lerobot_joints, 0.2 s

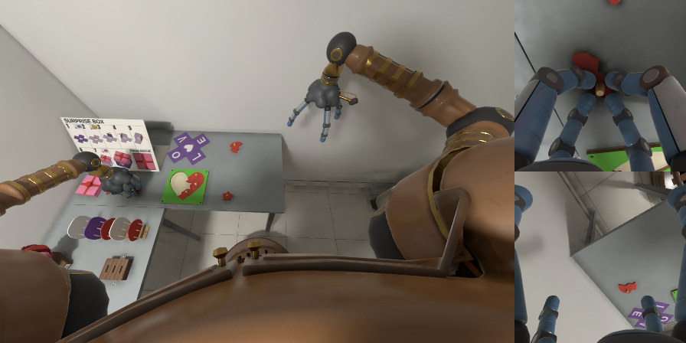R joints 67 79 -84 113 82 -99 -45, 611 -370 1130, 0 0 -100, 0 100 0, 195, tips 0 -110 179, 109 0 179, 0 109 179, -109 0 179. L joints 73 80 -122 86 81 -57 -141, 585 576 827, 0 0 -100, 94 35 -1, 25, tips 0 23 179, 22 0 179, 0 -22 179, -22 0 179. Torso joints 459. Base. Camera 101 -12 1685, 47 -10 -88, -19 -98 0
{"right_j1.pos": 67.3, "right_j2.pos": 78.7, "right_j3.pos": -84.5, "right_j4.pos": 113.4, "right_j5.pos": 81.7, "right_j6.pos": -99.4, "right_j7.pos": -45.1, "right_grip.pos": 100, "right_thumb_x.pos": 0.0, "right_thumb_y.pos": -109.6, "right_thumb_z.pos": 178.9, "right_index_x.pos": 109.4, "right_index_y.pos": 0.0, "right_index_z.pos": 179.0, "right_middle_x.pos": 0.0, "right_middle_y.pos": 109.4, "right_middle_z.pos": 179.0, "right_ring_x.pos": -109.4, "right_ring_y.pos": 0.0, "right_ring_z.pos": 179.0, "left_j1.pos": 72.8, "left_j2.pos": 80.4, "left_j3.pos": -122.5, "left_j4.pos": 86.2, "left_j5.pos": 81.3, "left_j6.pos": -57.3, "left_j7.pos": -140.7, "left_grip.pos": 13, "left_thumb_x.pos": 0.0, "left_thumb_y.pos": 22.6, "left_thumb_z.pos": 178.8, "left_index_x.pos": 21.8, "left_index_y.pos": 0.3, "left_index_z.pos": 178.7, "left_middle_x.pos": 0.2, "left_middle_y.pos": -22.0, "left_middle_z.pos": 178.8, "left_ring_x.pos": -22.0, "left_ring_y.pos": 0.2, "left_ring_z.pos": 178.7, "t1.pos": 458.7, "forward.pos": 0.0, "left.pos": 0.0, "turn_left.pos": 0.0}

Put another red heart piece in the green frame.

{"right_j1.pos": 67.3, "right_j2.pos": 78.7, "right_j3.pos": -84.5, "right_j4.pos": 113.4, "right_j5.pos": 81.7, "right_j6.pos": -99.4, "right_j7.pos": -45.1, "right_grip.pos": 100, "right_thumb_x.pos": 0.0, "right_thumb_y.pos": -109.6, "right_thumb_z.pos": 178.9, "right_index_x.pos": 109.4, "right_index_y.pos": 0.0, "right_index_z.pos": 179.0, "right_middle_x.pos": 0.0, "right_middle_y.pos": 109.4, "right_middle_z.pos": 179.0, "right_ring_x.pos": -109.4, "right_ring_y.pos": 0.0, "right_ring_z.pos": 179.0, "left_j1.pos": 72.8, "left_j2.pos": 80.5, "left_j3.pos": -122.5, "left_j4.pos": 86.2, "left_j5.pos": 81.3, "left_j6.pos": -57.3, "left_j7.pos": -140.7, "left_grip.pos": 9, "left_thumb_x.pos": 0.0, "left_thumb_y.pos": 17.6, "left_thumb_z.pos": 178.8, "left_index_x.pos": 16.8, "left_index_y.pos": 0.3, "left_index_z.pos": 178.7, "left_middle_x.pos": 0.2, "left_middle_y.pos": -17.0, "left_middle_z.pos": 178.8, "left_ring_x.pos": -17.0, "left_ring_y.pos": 0.2, "left_ring_z.pos": 178.7, "t1.pos": 458.7, "forward.pos": 0.1, "left.pos": 0.1, "turn_left.pos": 0.0}
